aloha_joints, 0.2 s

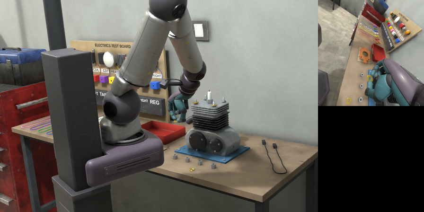R joints 67 33 77 132 9 31 -85, 332 114 969, 0 0 -100, 11 99 0, 8, tips 18 30 107, 18 62 108, 7 45 66, -10 42 58, -22 41 53. Torso joints 695. Base. Camera -523 -1169 1451, 50 82 -26, 84 -54 -7
[1.163, 0.570, 1.346, 2.311, 0.150, 0.545, -1.487, 0.08, 0.018, 0.030, 0.107, 0.018, 0.062, 0.108, 0.007, 0.045, 0.066, -0.010, 0.042, 0.058, -0.022, 0.041, 0.053, 0.695, 0.000, 0.000, 0.000]

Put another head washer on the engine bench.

[0.912, 0.783, 1.017, 2.349, 0.016, 0.272, -1.533, 0.00, 0.017, 0.033, 0.105, 0.019, 0.056, 0.105, 0.007, 0.045, 0.064, -0.010, 0.043, 0.058, -0.022, 0.041, 0.052, 0.696, 0.000, 0.000, 0.000]
